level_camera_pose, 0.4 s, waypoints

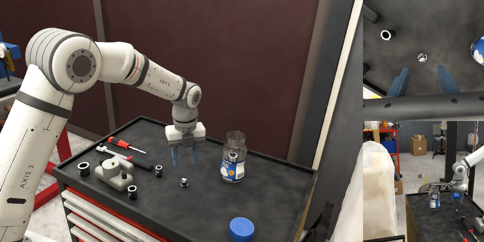R 11 538 747, 0 100 0, 97 0 23, 50. Camera 1621, 0 47 88, 100 0 0
R503634437500600500597500523050

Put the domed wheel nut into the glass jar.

R502642436500600501595499530050
